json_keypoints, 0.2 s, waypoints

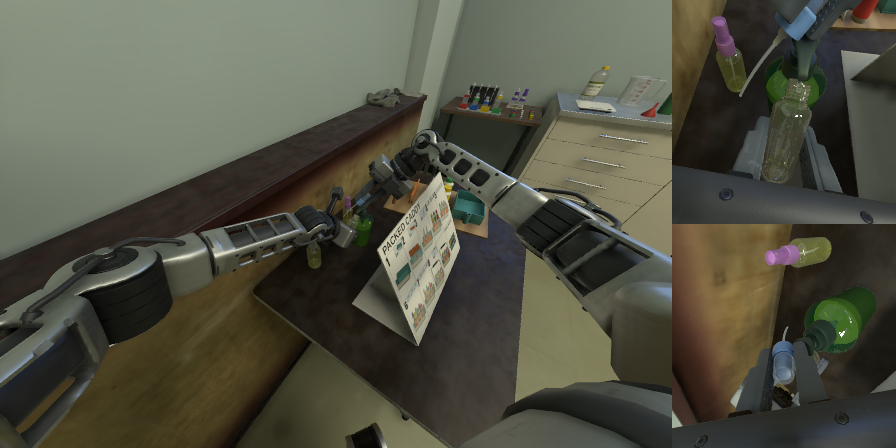R 582 -266 168, 28 60 -75, -30 -69 -66, 20. L 550 -216 91, 43 -62 -65, -86 -50 -9, 29. Base. Head -19 41. Camera 117 -26 528, 71 -25 -66, -33 -95 0
{"right": {"points": [548.7, -338.1, 257.9, 587.7, -252.2, 181.1, 575.8, -279.5, 154.8]}, "left": {"points": [498.6, -140.9, 169.1, 529.4, -227.9, 88.6, 571.5, -203.3, 93.0]}, "base": [0.0, 0.0, 0.000], "head": [-0.332, 0.721]}

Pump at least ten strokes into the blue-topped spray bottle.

{"right": {"points": [549.3, -338.5, 245.4, 584.2, -260.7, 160.4, 578.0, -274.6, 147.4]}, "left": {"points": [500.0, -141.6, 168.1, 543.1, -221.2, 88.7, 560.3, -211.2, 90.5]}}
